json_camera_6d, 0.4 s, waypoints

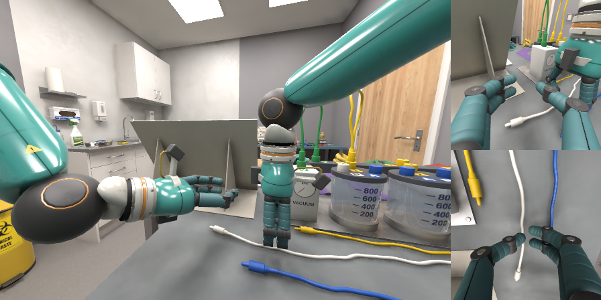R 93 164 295, 0 99 14, -25 13 -96, 4, tips 0 -9 140, 12 12 143, -12 13 143. L -4 85 327, 74 10 66, 66 10 -75, 32, tips 0 25 145, 12 -24 146, -12 -24 147. Base. Camera 241, 0 -99 -14
{"right": {"position": [0.093, 0.164, 0.295], "rotation": [0.969, 0.033, -0.246, -0.249, 0.133, -0.959], "gripper": 0.004, "thumb": [0.000, -0.009, 0.140], "index": [0.012, 0.012, 0.143], "middle": [-0.012, 0.013, 0.143]}, "left": {"position": [-0.004, 0.085, 0.327], "rotation": [0.139, -0.990, -0.013, 0.657, 0.102, -0.747], "gripper": 0.032, "thumb": [0.000, 0.025, 0.145], "index": [0.012, -0.024, 0.146], "middle": [-0.012, -0.024, 0.147]}, "base": [0.000, 0.000, 0.000]}

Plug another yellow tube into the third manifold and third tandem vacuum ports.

{"right": {"position": [0.094, 0.132, 0.290], "rotation": [0.968, 0.031, -0.247, -0.249, 0.130, -0.960], "gripper": 0.031, "thumb": [0.000, -0.024, 0.146], "index": [0.012, 0.023, 0.147], "middle": [-0.012, 0.024, 0.147]}, "left": {"position": [-0.004, 0.086, 0.327], "rotation": [0.139, -0.990, -0.011, 0.657, 0.101, -0.747], "gripper": 0.031, "thumb": [0.000, 0.025, 0.146], "index": [0.012, -0.024, 0.146], "middle": [-0.012, -0.023, 0.147]}, "base": [0.000, 0.000, 0.000]}
